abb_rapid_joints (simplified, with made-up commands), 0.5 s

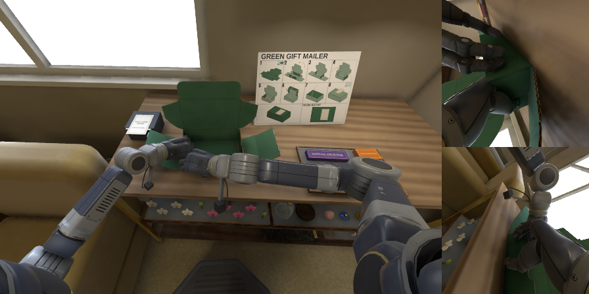R joints 32 63 -99 110 30 -43 11, 438 65 44, 45 12 -89, 22 95 24, 53, tips 15 14 124, 24 79 126, 7 84 129, -10 40 66, -21 39 60. L joints 60 41 -83 100 57 -41 -92, 565 116 34, 86 0 -52, 6 99 9, 0, tips 13 -42 124, 24 -55 125, 5 -52 124, -10 -43 56, -22 -42 51. Torso joints 480. Base. Head -3 50. Camera 109 -4 557, 64 -3 -77, -5 -100 0
T_ROB_R: MoveAbsJ [32.1,63.0,-98.7,110.3,29.8,-43.5,11.0], v10, fine, tool0;
T_ROB_R: g_MoveTo 52.7;
T_ROB_R: Set_thumb [15.2,13.9,124.5];
T_ROB_R: Set_index [23.8,79.1,125.5];
T_ROB_R: Set_middle [7.4,84.0,128.7];
T_ROB_R: Set_ring [-9.6,40.5,66.5];
T_ROB_R: Set_little [-21.4,39.0,59.9];
T_ROB_L: MoveAbsJ [60.5,40.5,-83.5,99.5,57.3,-41.0,-92.3], v10, fine, tool0;
T_ROB_L: g_MoveTo 0.0;
T_ROB_L: Set_thumb [12.8,-41.6,124.0];
T_ROB_L: Set_index [24.2,-54.6,125.3];
T_ROB_L: Set_middle [5.3,-52.3,124.3];
T_ROB_L: Set_ring [-10.0,-43.0,56.1];
T_ROB_L: Set_little [-22.0,-42.1,50.7];
Set_torso [479.9];
Set_base [0.0,0.0,0.0];
Set_head [-3.0,49.9];

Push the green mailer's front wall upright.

T_ROB_R: MoveAbsJ [39.1,66.0,-98.9,115.6,36.3,-42.1,9.5], v80, fine, tool0;
T_ROB_R: g_MoveTo 50.4;
T_ROB_R: Set_thumb [15.0,13.1,124.7];
T_ROB_R: Set_index [23.8,78.8,125.5];
T_ROB_R: Set_middle [6.3,79.3,124.7];
T_ROB_R: Set_ring [-9.7,40.1,66.3];
T_ROB_R: Set_little [-21.5,38.9,59.2];
T_ROB_L: MoveAbsJ [62.1,38.9,-85.6,99.3,56.5,-39.4,-94.9], v20, fine, tool0;
T_ROB_L: g_MoveTo 0.3;
T_ROB_L: Set_thumb [22.0,-83.7,96.1];
T_ROB_L: Set_index [18.9,-31.7,114.0];
T_ROB_L: Set_middle [4.8,-34.4,112.6];
T_ROB_L: Set_ring [-10.1,-42.8,56.0];
T_ROB_L: Set_little [-21.5,-41.7,51.0];
Set_base [-0.1,0.0,0.0];
